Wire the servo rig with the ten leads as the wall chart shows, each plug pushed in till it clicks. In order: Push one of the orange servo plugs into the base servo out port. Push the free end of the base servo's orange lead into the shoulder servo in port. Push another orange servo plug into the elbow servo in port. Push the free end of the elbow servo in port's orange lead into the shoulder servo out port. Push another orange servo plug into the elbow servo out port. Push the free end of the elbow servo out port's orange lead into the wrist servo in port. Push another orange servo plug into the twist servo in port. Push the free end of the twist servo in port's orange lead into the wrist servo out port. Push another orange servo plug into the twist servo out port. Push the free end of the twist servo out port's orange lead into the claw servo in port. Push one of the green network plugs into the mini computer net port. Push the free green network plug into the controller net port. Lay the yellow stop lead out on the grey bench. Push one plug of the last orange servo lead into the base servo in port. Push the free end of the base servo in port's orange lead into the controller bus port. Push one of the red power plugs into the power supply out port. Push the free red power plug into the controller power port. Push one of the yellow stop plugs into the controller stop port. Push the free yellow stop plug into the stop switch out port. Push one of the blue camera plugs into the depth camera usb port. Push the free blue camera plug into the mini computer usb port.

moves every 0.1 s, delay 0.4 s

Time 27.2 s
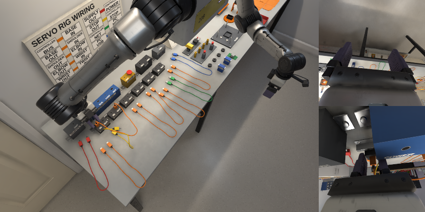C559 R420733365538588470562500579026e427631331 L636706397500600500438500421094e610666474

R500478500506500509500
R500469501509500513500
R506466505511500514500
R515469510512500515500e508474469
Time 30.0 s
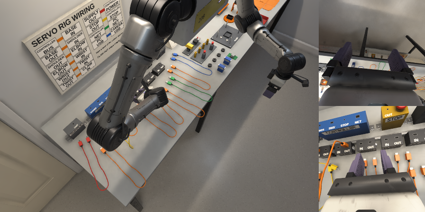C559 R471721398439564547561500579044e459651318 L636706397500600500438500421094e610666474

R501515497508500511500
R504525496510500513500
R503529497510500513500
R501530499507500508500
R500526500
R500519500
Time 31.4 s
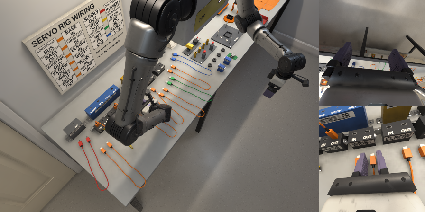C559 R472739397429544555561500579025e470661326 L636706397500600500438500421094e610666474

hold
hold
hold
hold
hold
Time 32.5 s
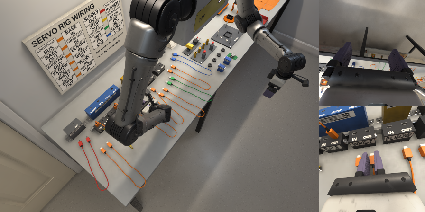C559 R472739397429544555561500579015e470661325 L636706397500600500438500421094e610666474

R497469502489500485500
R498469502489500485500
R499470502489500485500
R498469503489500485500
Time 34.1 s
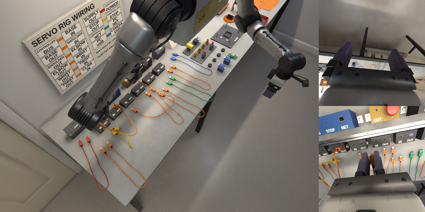C559 R465710415489599508562500579015e441649335 L636706397500600500438500421094e610666474

R500514500493500491500
R501507500496500495500
R500502499498500498500
hold
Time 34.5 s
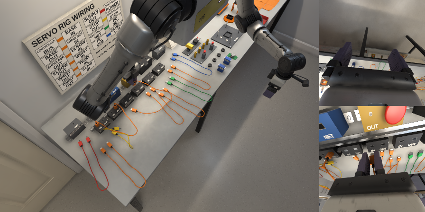C559 R464722420511599492562500579015e441653346 L636706397500600500438500421094e610666474

hold
hold
hold
hold
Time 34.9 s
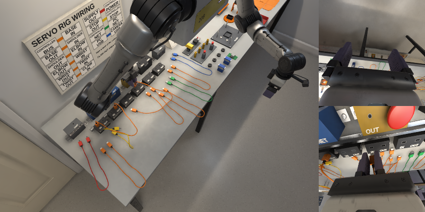C559 R465724420517598487562500579015e441654349 L636706397500600500438500421094e610666474

R499506501496500495500
R498511502492500489500
R497512503490500486500
R498511502490500487500
R499509501494500492500
R500507501
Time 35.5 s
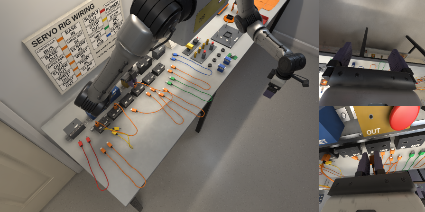C559 R464726419521596483562500579015e441654350 L636706396500600500438500421094e610666474

R500506499
R500506499
R500506500
R500506500
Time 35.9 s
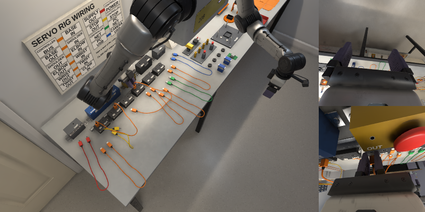C559 R463730421535590473562499579015e441656358 L636706397500600500438500421094e610666474

R500507500500500501500
R500508500e506504501
hold
R500505500
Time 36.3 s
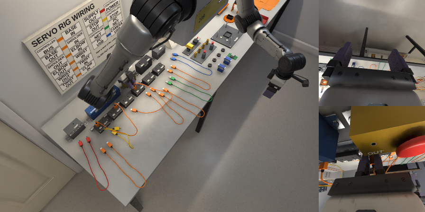C559 R464732420536589473562499579015e442656359 L636706397500600500438500421094e610666474

hold
hold
R500503500501500501514
R500501500501500501507
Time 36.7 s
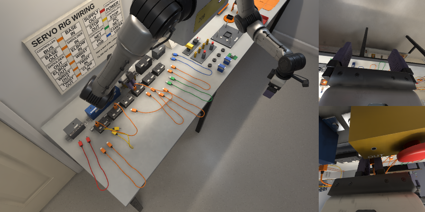C559 R464733420536589472562500579015e443657359 L636706396500600500438500421094e610665474

hold
R500500500
hold
hold
hold
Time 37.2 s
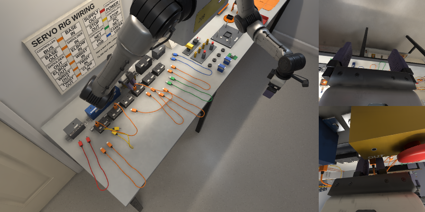C559 R463733420536589472562500579025e443657359 L636706397500600500438500421094e610666474

hold
R500496500501499502500
R500492500502498505500
R499486499504497510500
R499480499507496514500
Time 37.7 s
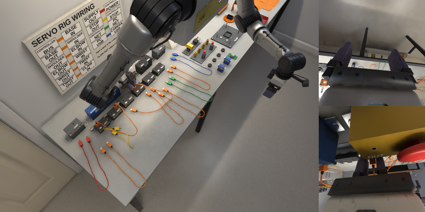C559 R463733420535590473562500579022e443657359 L636706397500600500438500421094e610665474

R499475499508496516500
R499474499508496516500
R499474495508495516500e500495479
R500475490508495516522
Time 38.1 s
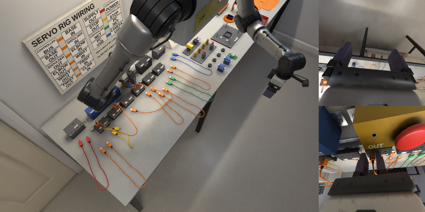C559 R463727420524595480559503581022e441655354 L636706397500600500438500421094e610665474

R500480483508495516500
R500484479508495516500
R500488476507495516500
R500491475507496516500
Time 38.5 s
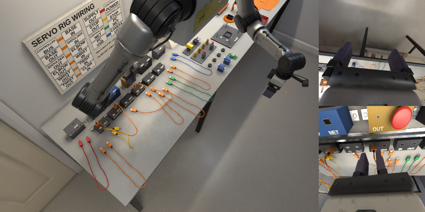C559 R463718419505599491553505585022e440653348 L636706397500600500438500421094e610666474

R501495475508496517500
R501498474508495517500e514495472
R502501474508495516500e516496473
R501503474508495516500
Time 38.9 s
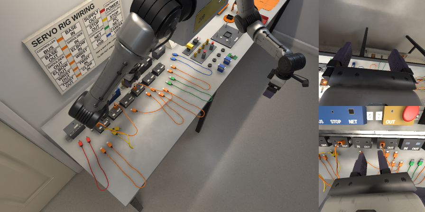C559 R463711410482598502545507589035e441650336 L636706397500600500438500421094e610666474

R501507476508496516500
R501510477508496517500
R502513481508495517500
R502513486508495516500
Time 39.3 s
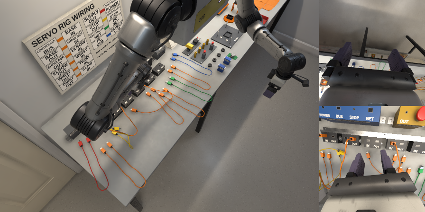C559 R463710400459591511538505593044e446647325 L636706397500600500438500421094e610665474

R502511493507496514500
R501507497505497511500
R501503499
R500501499501500502500
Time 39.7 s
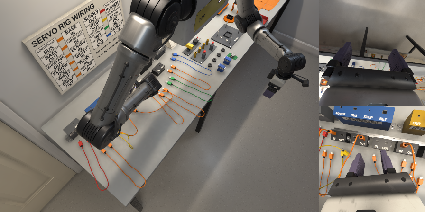C559 R463715391438577518530502595044e452647318 L636706396500600500438500421094e610666474

hold
hold
hold
R500509500501500506481
